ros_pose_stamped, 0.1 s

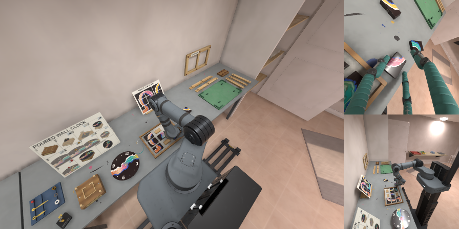R 325 -360 46, 6 -75 -66, 6 -66 75, 73. Base. Head -41 52. Camera -4 118 946, 47 -41 -78, -65 -76 0
pose: {position: {x: 0.3249, y: -0.3600, z: 0.0455}, orientation: {x: 0.911, y: 0.041, z: 0.015, w: 0.410}}
gripper: {position: 0.0731}
base: {forward: 0.0000, left: 0.0000, turn_left: 0.000}
head: {pan: -0.714, tilt: 0.901}

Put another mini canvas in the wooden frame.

pose: {position: {x: 0.3265, y: -0.3627, z: 0.0375}, orientation: {x: 0.912, y: 0.041, z: 0.016, w: 0.408}}
head: {pan: -0.711, tilt: 0.901}
